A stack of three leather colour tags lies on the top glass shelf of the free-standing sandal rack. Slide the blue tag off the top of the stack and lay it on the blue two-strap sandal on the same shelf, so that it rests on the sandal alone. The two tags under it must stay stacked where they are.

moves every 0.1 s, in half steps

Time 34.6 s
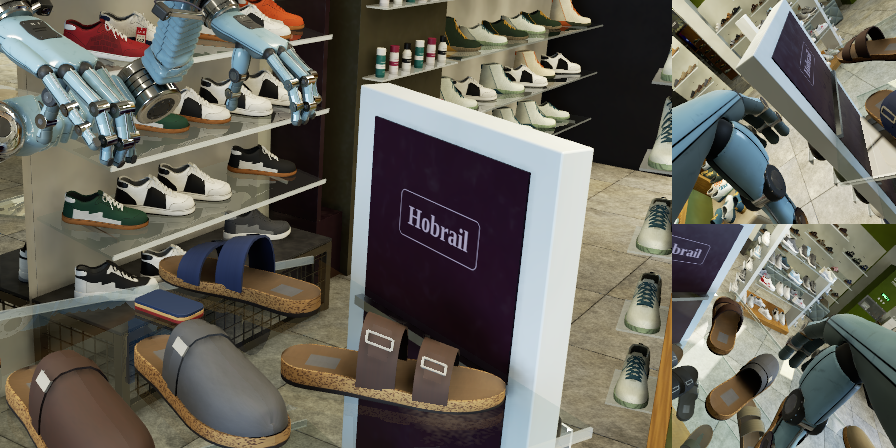C519 R432577538500600500583500445108t516523626i525655627m507655627r489656622l472656603e347557510 L478586637500600500417500556108t516477626i525345627m506345627r489344622l472344603e421595702

Lt500499500i500501500m500501500r500501500l500501500
L497502493t500492502i500512500m500512500r500512500l500507503
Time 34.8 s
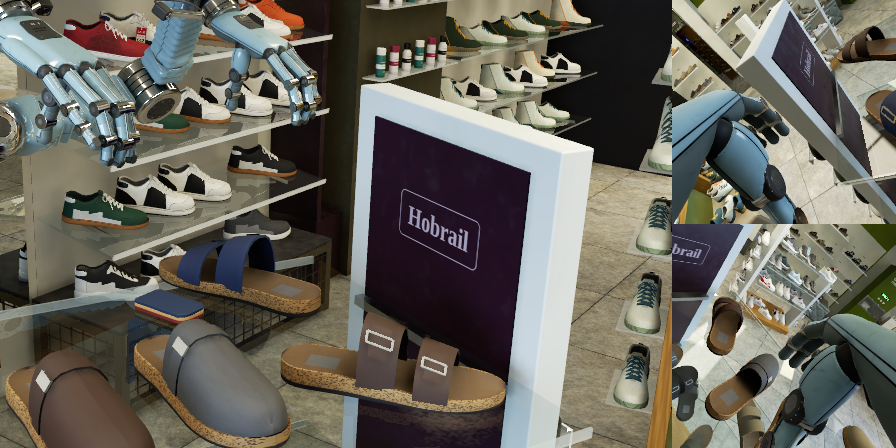C519 R432577538500600500583500445108t516523626i525655627m507655627r489656622l472656603e347556510 L478586636500600500417500556108t516476626i525346627m506346627r489345622l472346604e421595702

L495506481503502501500t500490502l500511503
L491514461503506501500t500489500i500512500m500512500r500512500l500514502
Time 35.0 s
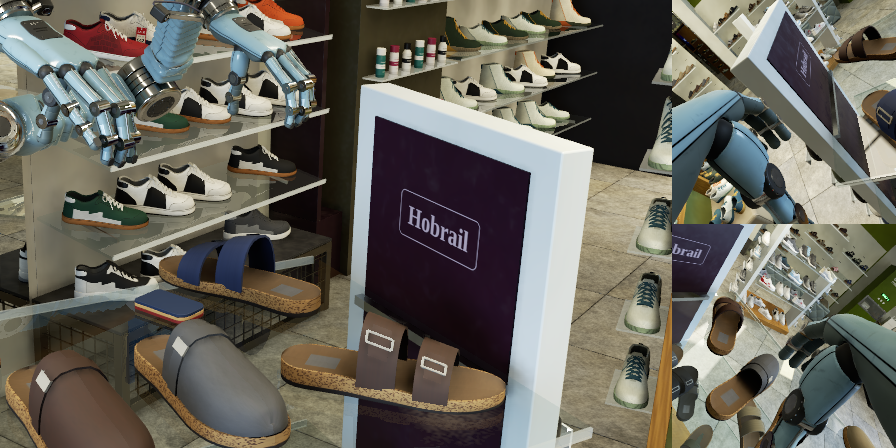C519 R432577538500600500583500445108t516523626i525655627m507655627r489656622l472656603e348557510 L477587634499600501418499557097t516469628i525356627m506356627r489355622l472354607e421594702

L487520440503510501500t500489499i500512500m500512500r500512500l500511500
L483526423505512502500t500489499i500505500m500505500r500505500l500504499
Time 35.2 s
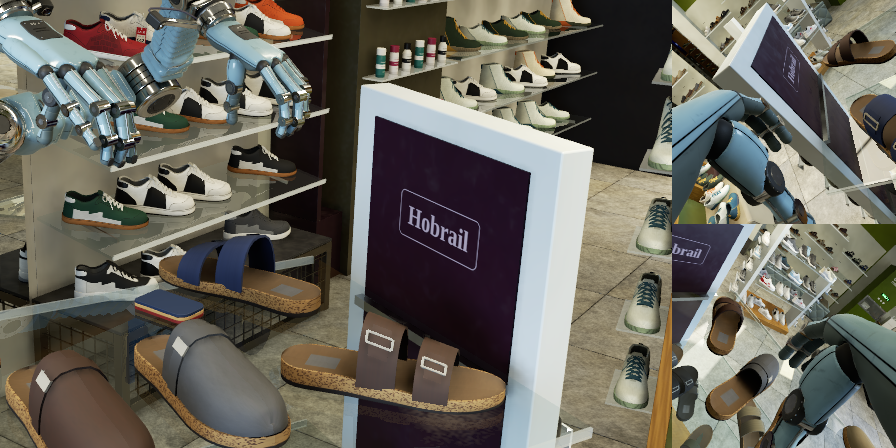C519 R432577538500600500583500445108t516523626i525655627m507655627r489656622l472656603e348557510 L476589629499600502419498559088t516465629i525361627m506360627r489360622l472361607e421592701

L482530410506512504500i500505500m500505500r500505500l500502499e531486464
L480534405506512504500t500493499i500503500m500503500r500503500
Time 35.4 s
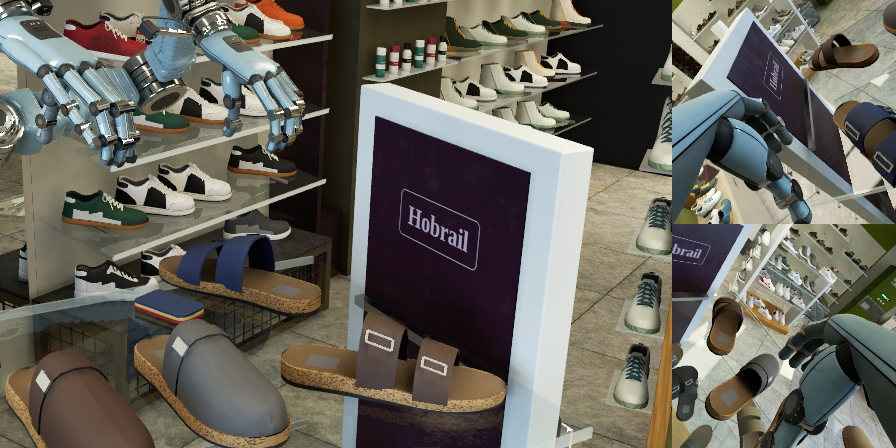C519 R432577538500600500583500445108t516523626i525655627m507655627r489656622l472656603e348556510 L474594617497600506423494563076t516457628i525364627m506364627r489364622l472362606e424590697

L481534402505514502500t500503500i500505500m500504500
L479534403505514502500t500497501i500507501m500505500
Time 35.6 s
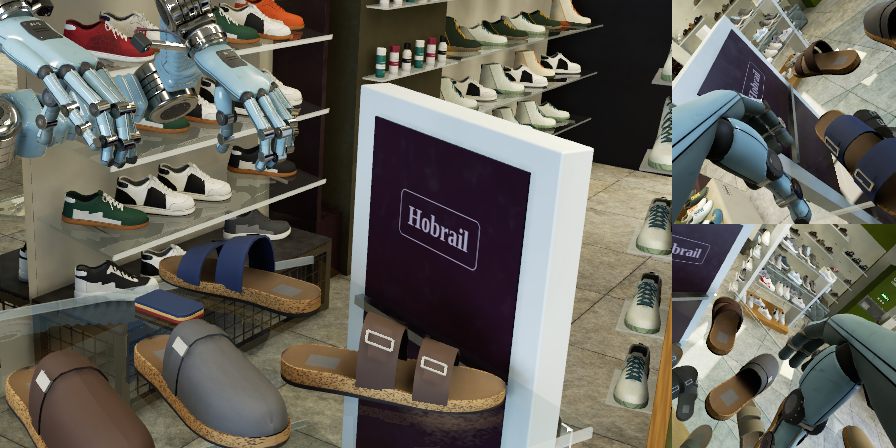C519 R432577538500600500583500444108t516523626i525655627m507655627r489656622l472656603e348556510 L472598606496600508426492567075t516458628i525368627m506367627r489366622l472363606e431592690

L477534404506514504500t500499500i501500500m500501500
L479536407506514504500i500498500m500499500
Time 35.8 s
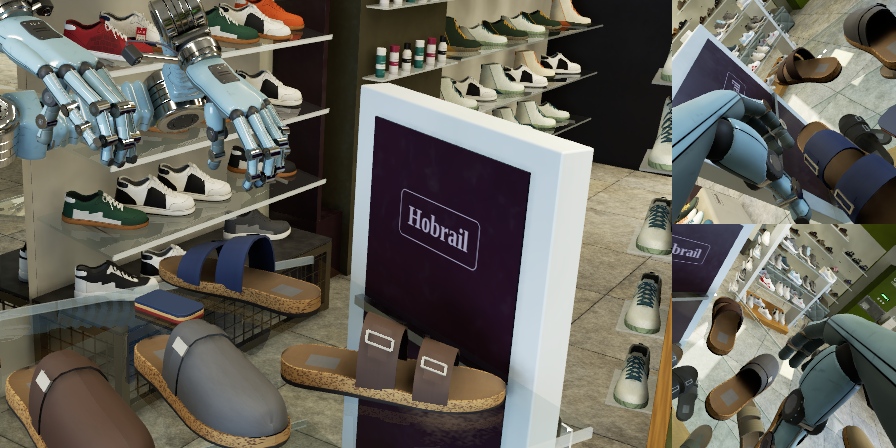C519 R432577538500600500583500445108t516523626i525655627m507655627r489656622l472656603e348556510 L469601596495599511430488571071t516456628i525369628m506368627r489366622l472363606e436594681

L481540408505514502500
L481546413505512502500
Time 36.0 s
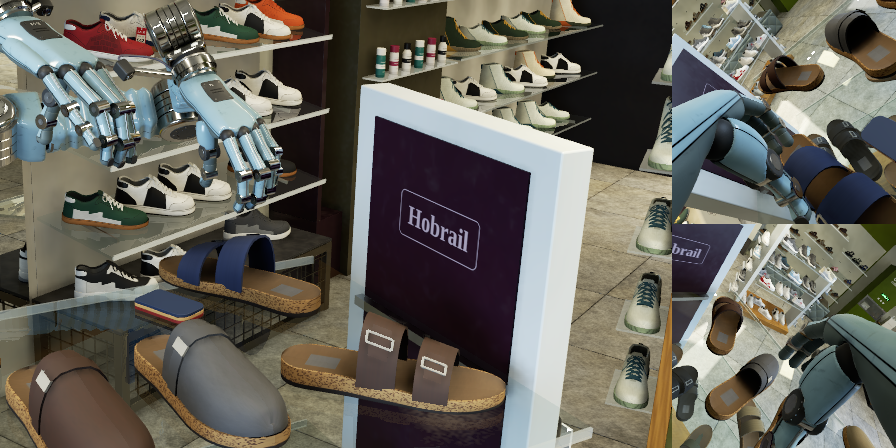C519 R432577538500600500583500445108t516523626i525655627m507655627r489656622l472656603e348556510 L467606586494599514434486574073t516456628i525367628m506367627r489366622l472363606e440596673

L482548417505512502500
L484552425505512502500
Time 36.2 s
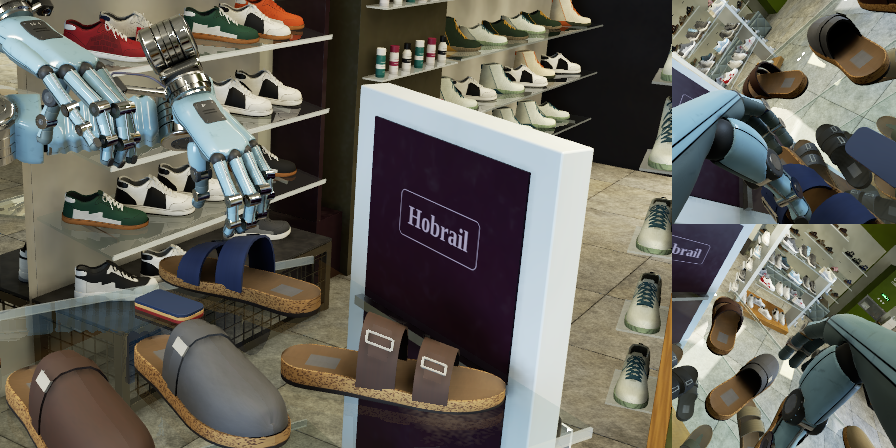C519 R432577538500600500583500445108t516523626i525655627m507655627r489656622l472656603e348556510 L466612577494598517437483576073t516456628i525367628m506367627r489366622l472363606e443598665

L486556430505510502500
L487560439503508501500
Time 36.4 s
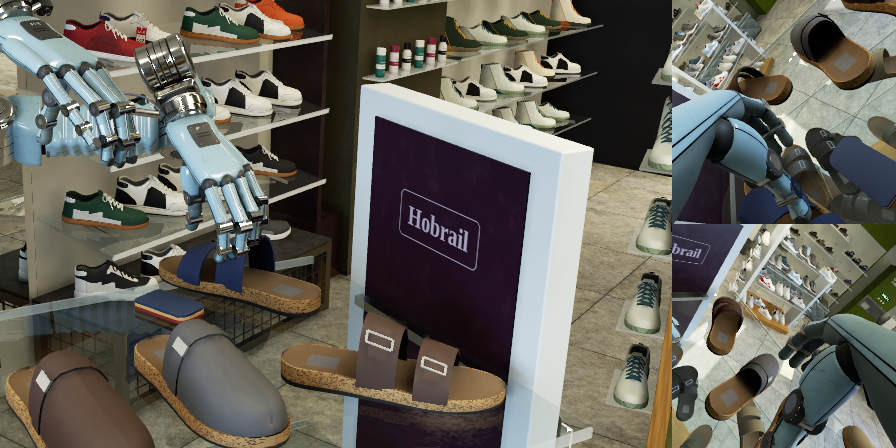C519 R432577538500600500583500445108t516523626i525655627m507655627r489656622l472656603e348556510 L464618570494598520440481578073t516456628i525367628m506367627r489366622l472363606e445601659

L488560447503508501500
L489550461
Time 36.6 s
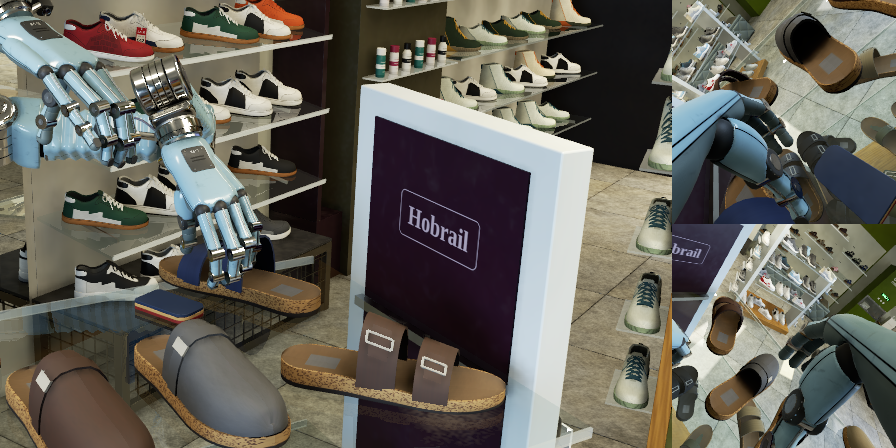C519 R432577538500600500583500445108t516523626i525655627m507655627r489656622l472656603e348556510 L463624565494598521442479579073t516456628i525367628m506367627r489366622l472363606e445604654

L492536475500504500500
L496522489
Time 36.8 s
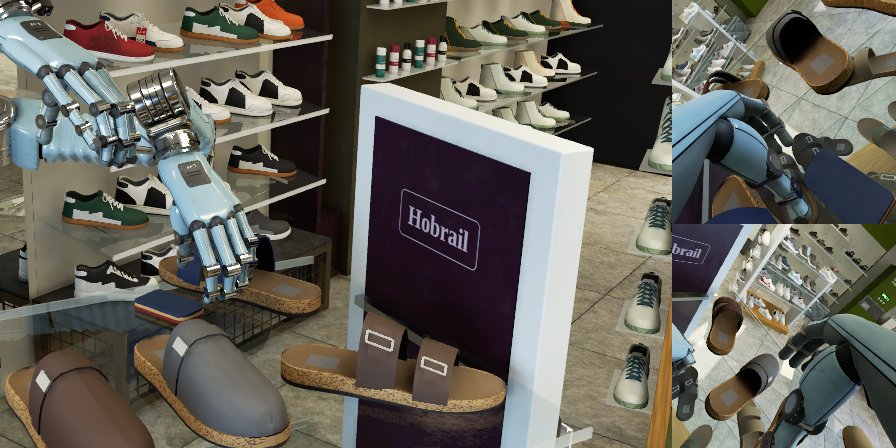C519 R432577538500600500583500445108t516523626i525655627m507655627r489656622l472656603e348556510 L462628562494598521443479580073t516456628i525367628m506367627r489366622l472363606e445606652

R498498501
L500500500
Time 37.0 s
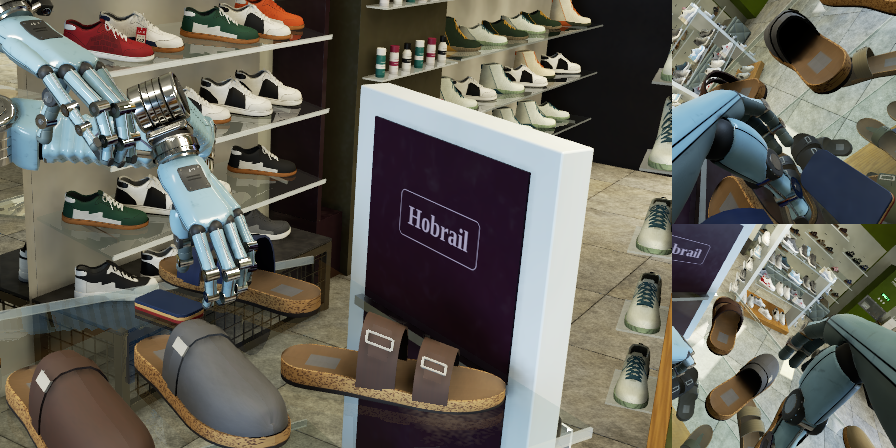C519 R432577538500600500583500445108t516523626i525655627m507655627r489656622l472656603e348556510 L462628562494598521443479580073t516456628i525367628m506367627r489366622l472363606e445607652

hold
hold
L497500503
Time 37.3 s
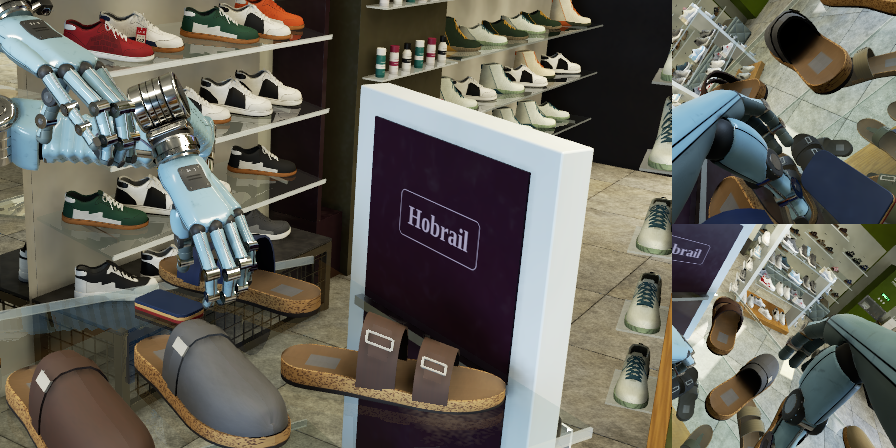C519 R432577538500600500583500445108t516523626i525655627m507655627r489656622l472656603e348556510 L462628562494598521443480580073t516456628i525367628m506367627r489366622l472363606e445607652

L497500510501498502500
R498500501 L496502517
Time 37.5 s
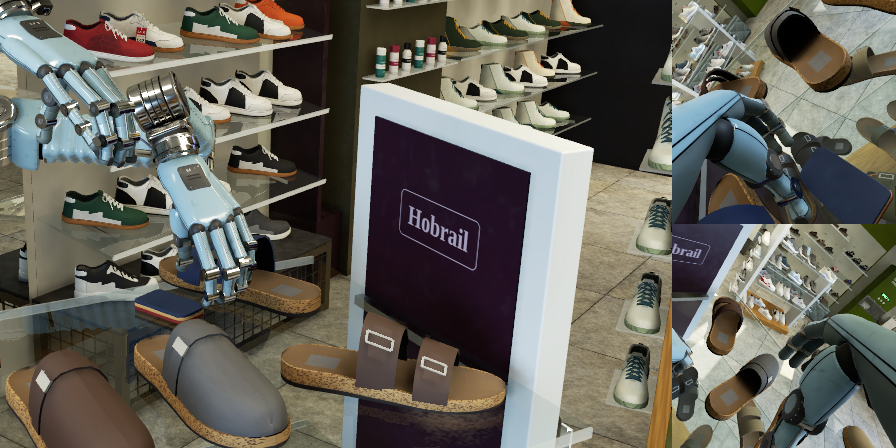C519 R432577538500600500583500445108t516523626i525655627m507655627r489656622l472656603e348556510 L462628564493598521443479579073t516456628i525367628m506367627r489366622l472363606e445607653

L493504520
L493508516500498500500
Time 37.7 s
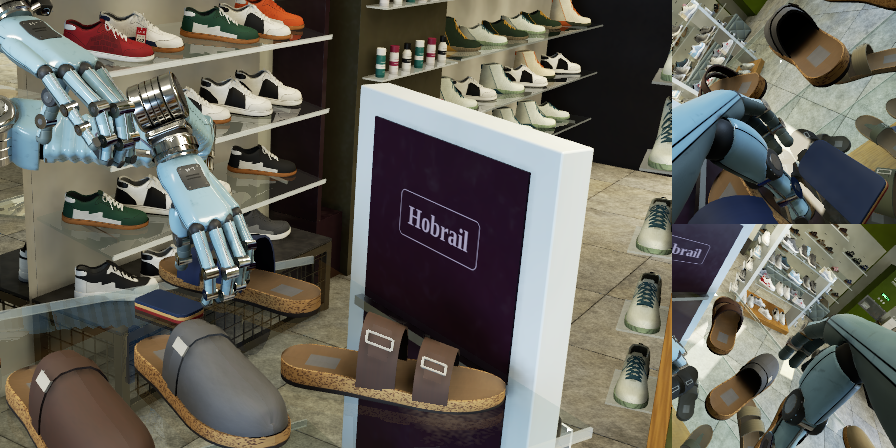C519 R432577538500600500583500445108t516523626i525655627m507655627r489656622l472656603e347556510 L461629566493598521443479579073t516456628i525367628m506367627r489366622l472363606e445608655

L497510508
L499512503
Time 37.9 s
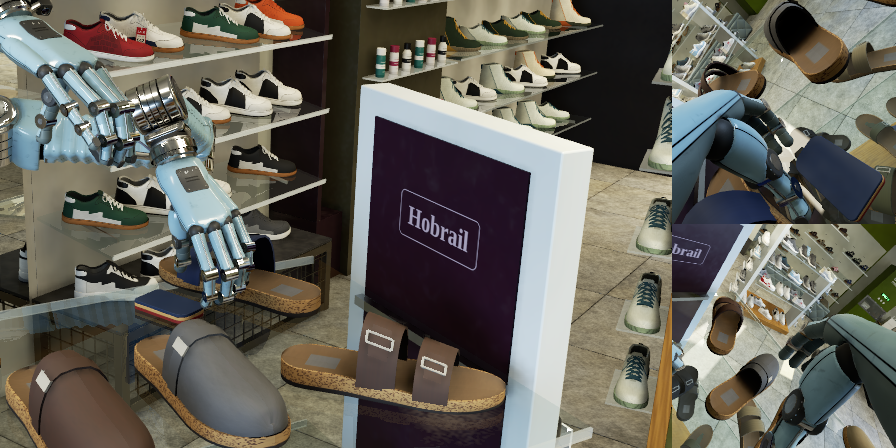C519 R432577538500600500583500445108t516523626i525655627m507655627r489656622l472656603e347557510 L461630566493598521442479579073t516456628i525367628m506367627r489366622l472363606e445608656

L500512500
L493510505
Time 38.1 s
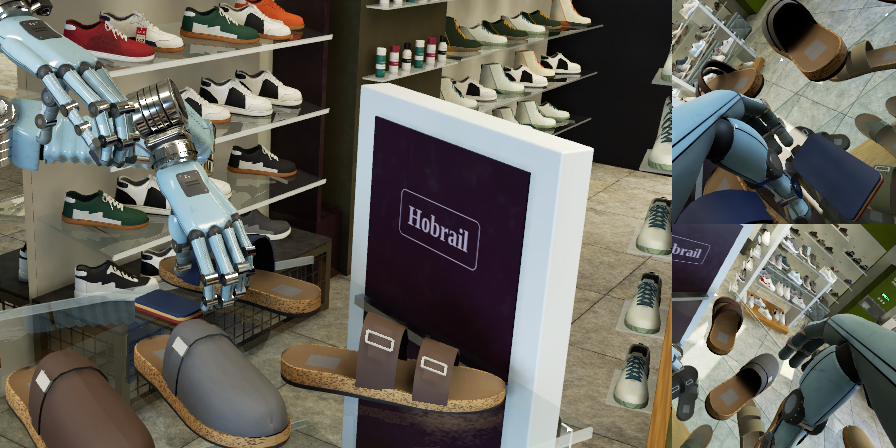C519 R432577538500600500583500445108t516523626i525655627m507655627r489656622l472656603e347557510 L461632566493598521442479579073t516456628i525367628m506367627r489366622l472363606e445609656

L481504512
L472500517
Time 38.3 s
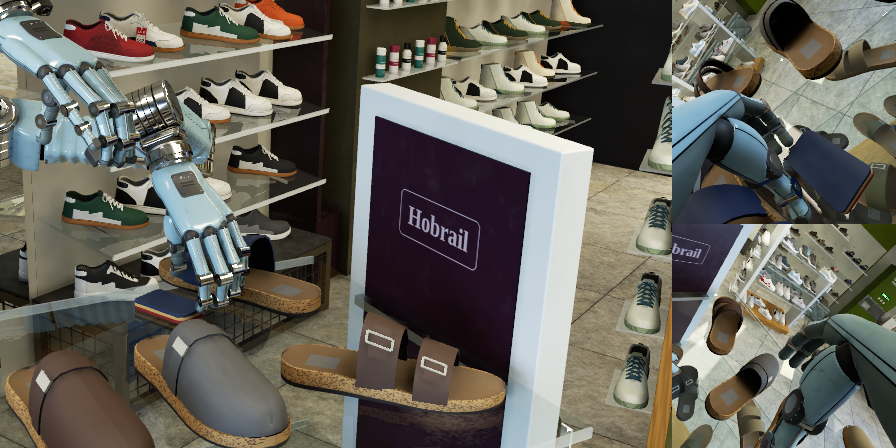C519 R432577538500600500583500445108t516523626i525655627m507655627r489656622l472656603e347557510 L458632568493598521442479579073t516456628i525367628m506367627r489366622l472363606e445609657

L468498521
L466500522
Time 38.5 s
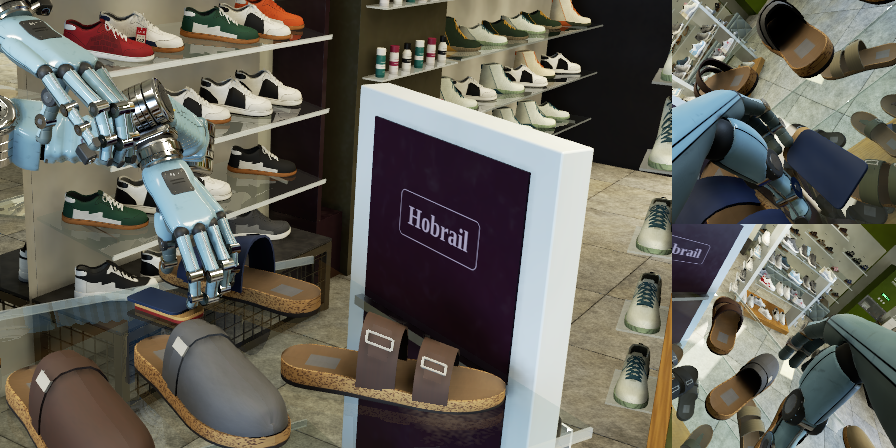C519 R432577538500600500583500445108t516523626i525655627m507655627r489656622l472656603e347557510 L455632570493598521442479579073t516456628i525367628m506367627r489366622l472363606e444609659

L466500522
L474494517499508503500
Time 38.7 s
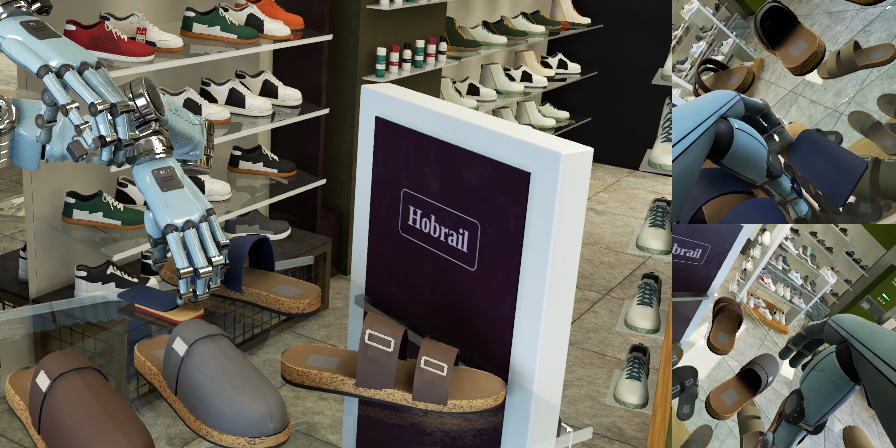C519 R432577538500600500583500445108t516523626i525655627m507655627r489656622l472656603e347557510 L451632573493598521443479579073t516456628i525367628m506367627r489366622l472363606e444609662

L486486508497518503500
L493486503496526501500
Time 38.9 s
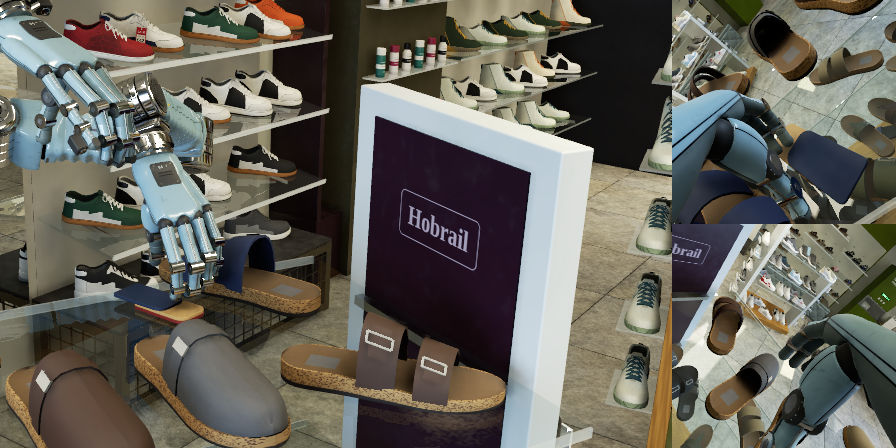C519 R432577538500600500583500445108t516523626i525655627m507655627r489656622l472656603e347557510 L450630573494598520450480584073t516456628i525367628m506367627r489366622l472363606e443609664

L489494500494530502500
L487502501494534502500
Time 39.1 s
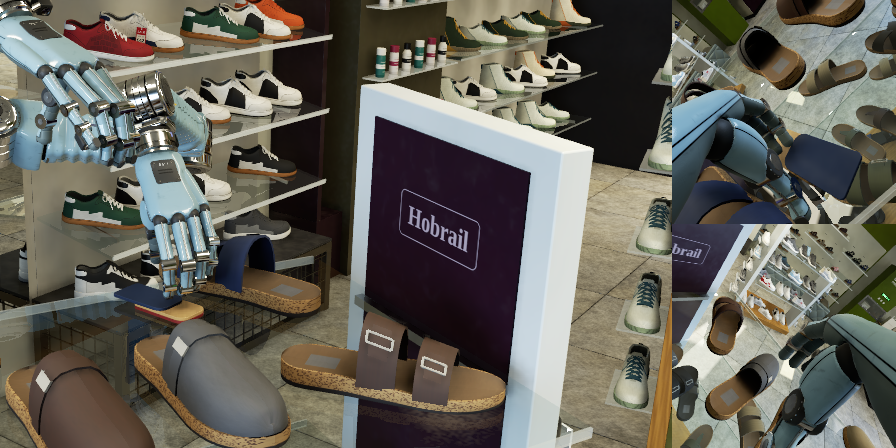C519 R432577538500600500583500445108t516523626i525655627m507655627r489656622l472656603e347557510 L449630573495598519457481588073t516456628i525367628m506367627r489366622l472363606e443610666

L487504501494536502500
L487504501493536503500
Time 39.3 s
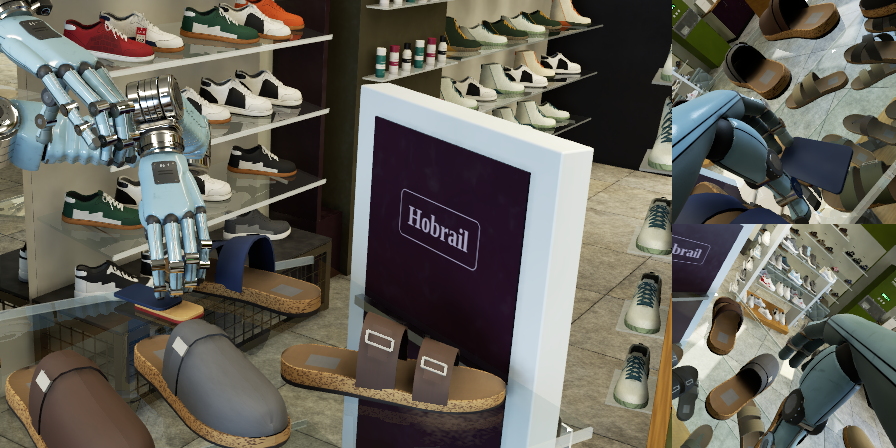C519 R432577538500600500583500445108t516523626i525655627m507655627r489656622l472656603e347557510 L448631573498599516474484595073t516456628i525367628m506367627r489366622l472363606e442611668

L486504501493534503500
L486504501494534502500
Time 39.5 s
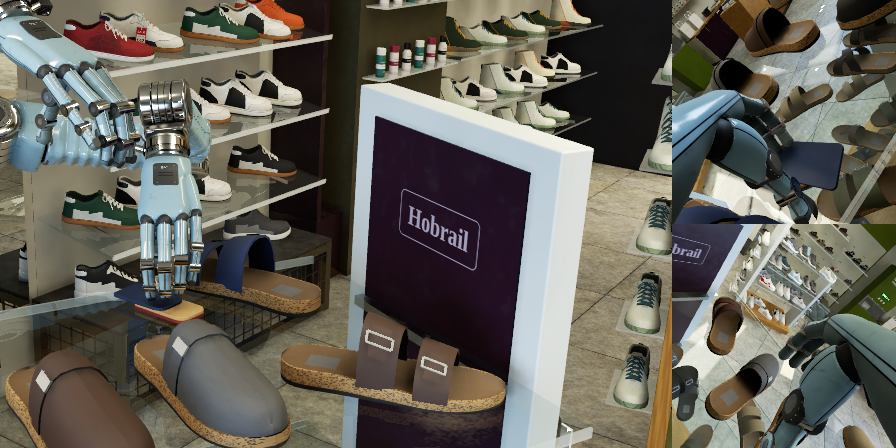C519 R432577538500600500583500445108t516523626i525655627m507655627r489656622l472656603e347557510 L446631573499599514486486598073t516456628i525367628m506367627r489366622l472363606e441613670

L487502501494536502500
L487504501494536502500
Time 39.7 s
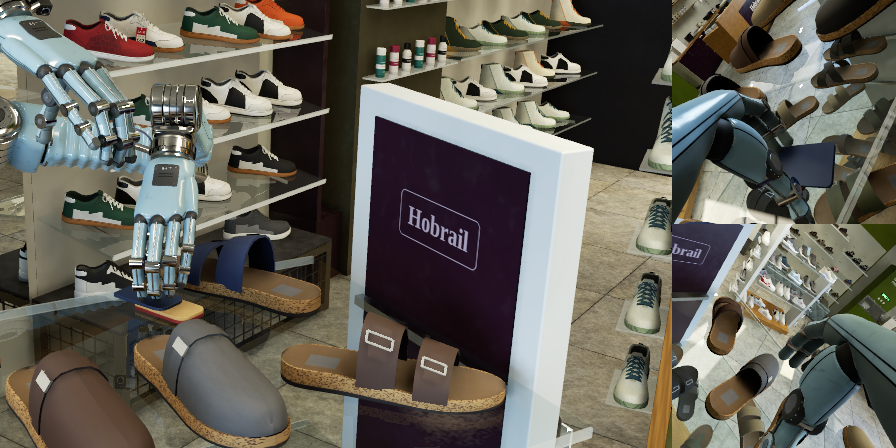C519 R432577538500600500583500445108t516523626i525655627m507655627r489656622l472656603e347557510 L445631573500599512500488599073t516456628i525367628m506367627r489366622l472363606e441615670

L487502499493534503500
L486504501493534503500
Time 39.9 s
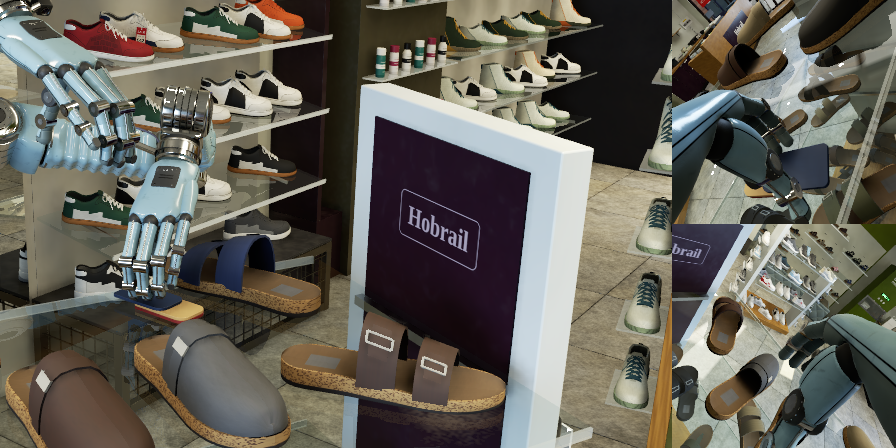C519 R432577538500600500583500445108t516523626i525655627m507655627r489656622l472656603e347557510 L444632573500600509513491599073t516456628i525367628m506367627r489366622l472363606e440617670

L486504501494536502500
L487506501494536502500
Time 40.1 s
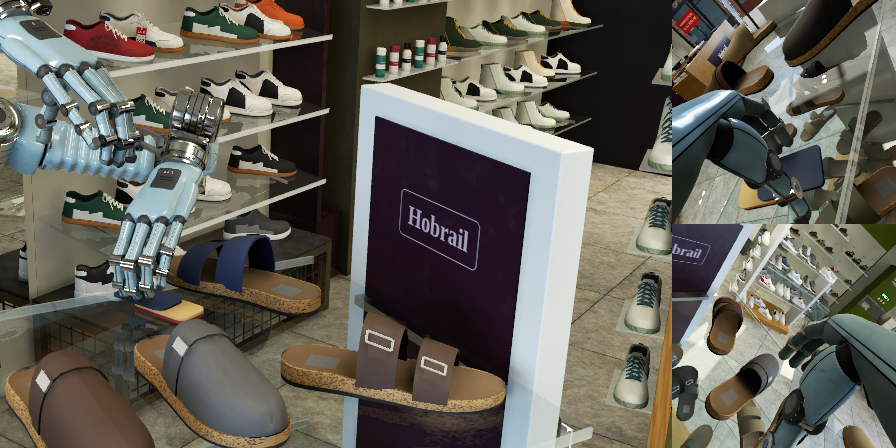C519 R432577538500600500583500445108t516523626i525655627m507655627r489656622l472656603e347557510 L442632573501600506527494596073t516456628i525367628m506367627r489366622l472363606e440619669

L487506501494534502500
L487512501494532502500
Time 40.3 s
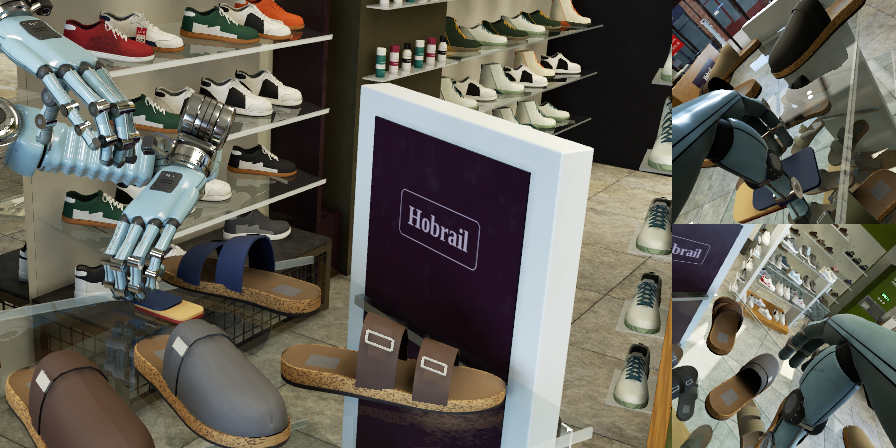C519 R432577538500600500583500445108t516523626i525655627m507655627r489656622l472656603e347557510 L441633573500600504539497592073t516456628i525367628m506367627r489366622l472363606e440621667

L489516500494532502500
L492518501496526501500
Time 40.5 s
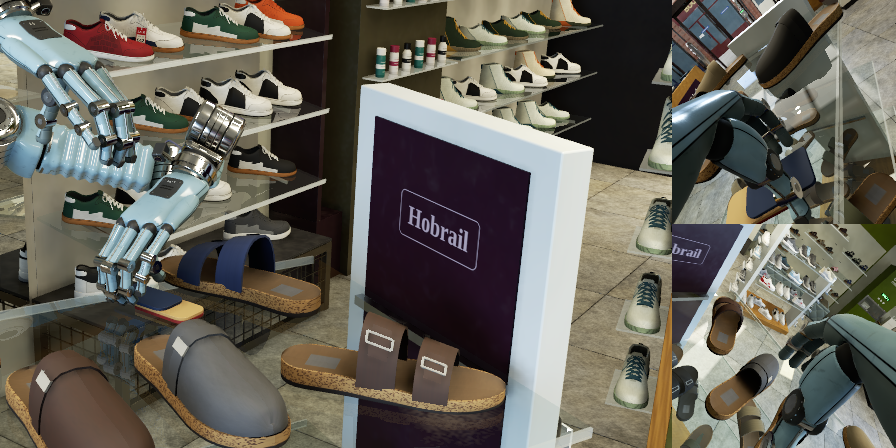C519 R432577538500600500583500445108t516523626i525655627m507655627r489656622l472656603e347556510 L440635573500600501550499587073t516456628i525367628m506367627r489366622l472363606e441623664

L494516500498518501500
L494512500498510501500
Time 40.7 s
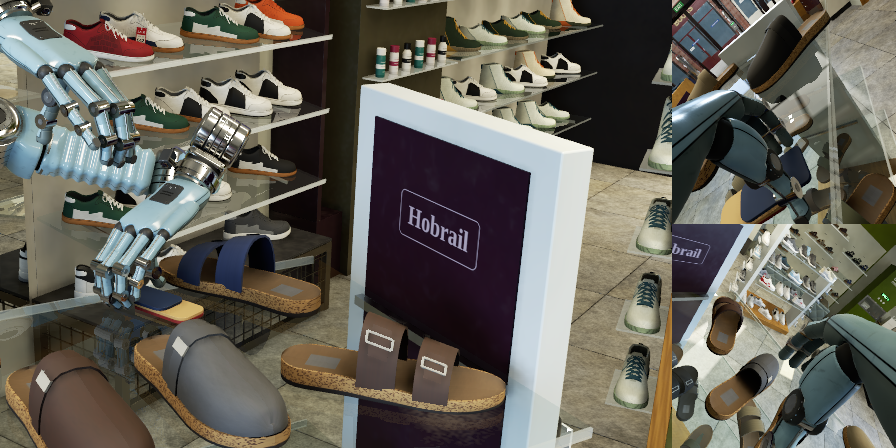C519 R432577538500600500583500445108t516523626i525655627m507655627r489656622l472656603e347556510 L439637573500600500555500584073t516456628i525367628m506367627r489366622l472363606e440625663

L496504501500504500500
hold
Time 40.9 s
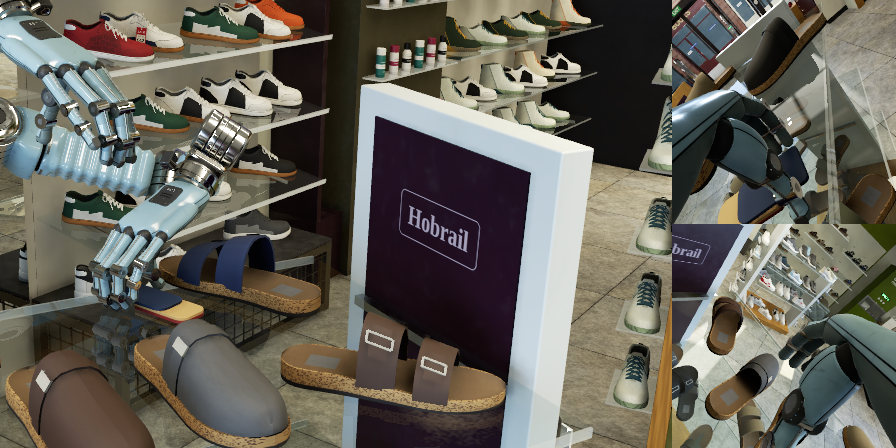C519 R432577538500600500583500445108t516523626i525655627m507655627r489656622l472656603e347556510 L439637573500600500556500583073t516456628i525367628m506367627r489366622l472363606e440625662

hold
Lt500499500i500501500m500501500r500501500l500501500
Lt500488500i500512500m500512500r500512500l500512500
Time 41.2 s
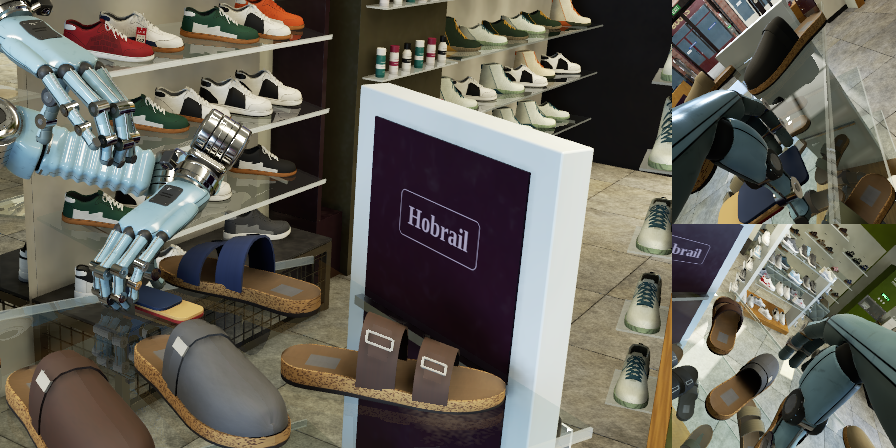C519 R432577538500600500583500445108t516523626i525655627m507655627r489656622l472656603e347556510 L439637573500600501556500583071t516455628i525367628m506367627r489367622l472364606e440625662

Ll500512500
Lt500488500i500512500m500512500r500512500l500512500
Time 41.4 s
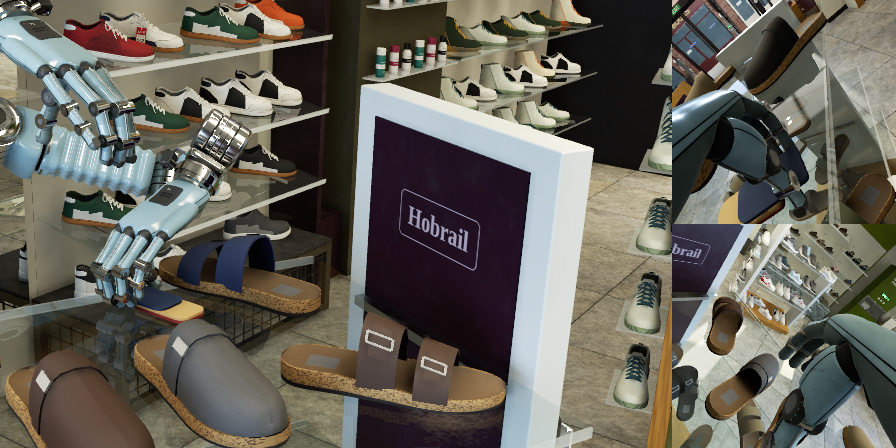C519 R432577538500600500583500445108t516523626i525655627m507655627r489656622l472656603e347556510 L439637573500600501556500583052t516446628i525377628m506377627r489377622l472374606e440625662

Lt500488499i500512500m500512500r500512500l500511500
Lt500499500i500501500m500499500r500505500l500505500
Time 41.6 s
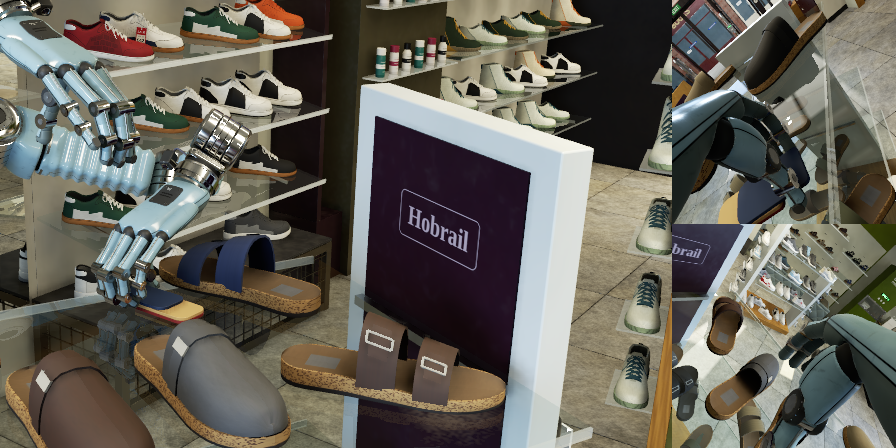C519 R432577538500600500583500445108t516523626i525655627m507655627r489656622l472656603e347556510 L439637573500600501556500583048t516444628i525380628m506380628r489381623l472379606e440625662

Lt500497500i500501499m500499499r500501500
Lt500494500i499502499m500499499
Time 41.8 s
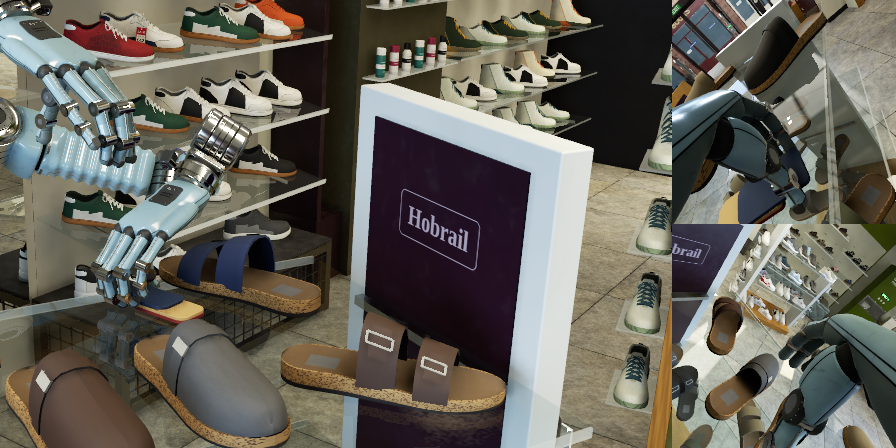C519 R432577538500600500583500445108t516523626i525655627m507655627r489656622l472656603e347556510 L439637573500600501556500583049t516445628i525379627m506379627r489381623l472381606e440625662

Lt500492500i499504500m500502500
L493498505t500492500i500505500m500503500l500501500
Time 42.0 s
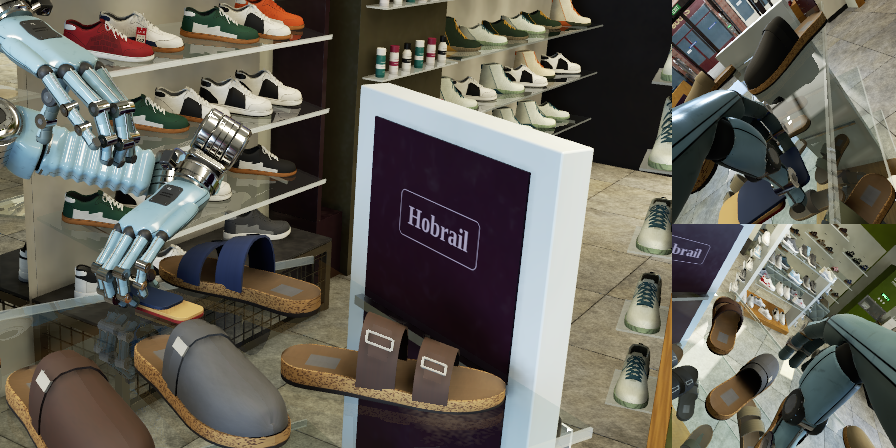C519 R432577538500600500583500445108t516523626i525655627m507655627r489656622l472656603e347556510 L439637573500600501556500583048t516443628i524379627m506379627r489380623l472381606e440625662

L481494512i500506500
L482476514500494500500
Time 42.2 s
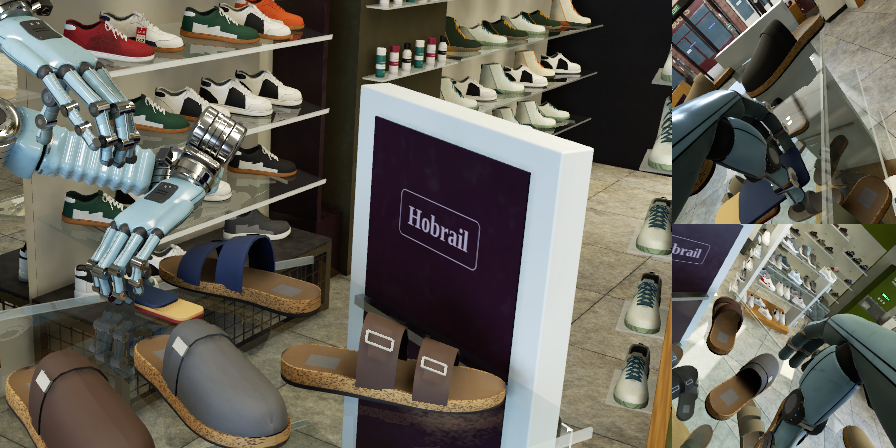C519 R432577538500600500583500445108t516523626i525655627m507655627r489656622l472656603e347557510 L437636574500600501555499583047t516443628i525379627m506379627r489380623l472381606e440625664

L495450510498482501500
L510432505498472501500
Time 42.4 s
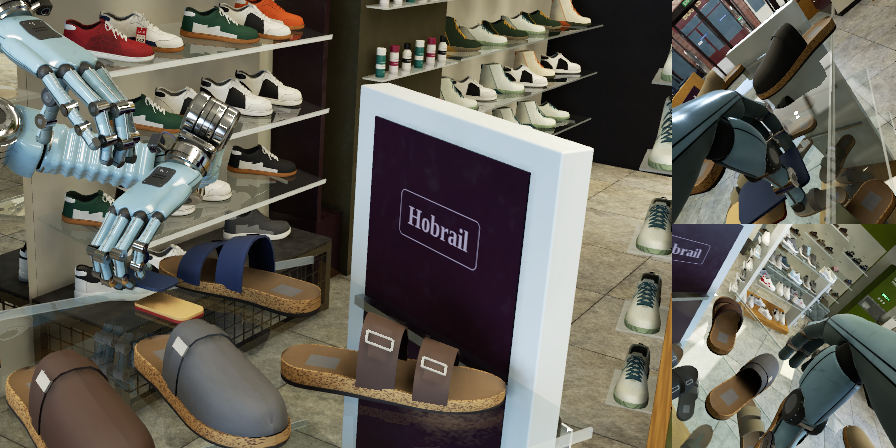C519 R432577538500600500583500445108t516523626i525655627m507655627r489656622l472656603e347557510 L437630575500600500548500588047t516443628i525379627m506379627r489380623l472381606e440623666

L523422498499468503500
L529422493499464503500
